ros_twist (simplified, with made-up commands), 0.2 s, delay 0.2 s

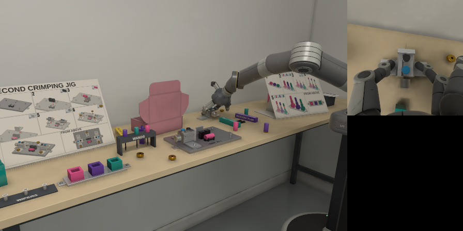R 355 -662 893, 2 -70 -72, -100 -8 6, 52, tips 0 -39 176, 30 125 157, 0 37 178, -30 125 157. Base. Camera 1395 465 1283, -55 -79 -27, -82 57 0

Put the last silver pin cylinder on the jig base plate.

twist: {linear: {x: -0.002, y: 0.001, z: -0.002}, angular: {x: 0.00, y: 0.00, z: 0.00}}
gripper: {position: 0.035}
thumb: {thumb_x: 0.000, thumb_y: 0.020, thumb_z: 0.000}
index: {index_x: 0.000, index_y: 0.000, index_z: 0.000}
middle: {middle_x: 0.000, middle_y: -0.018, middle_z: 0.000}
ring: {ring_x: 0.000, ring_y: 0.000, ring_z: 0.000}
cmd_vel: {linear: {x: 0.000, y: 0.000}, angular: {z: 0.00}}
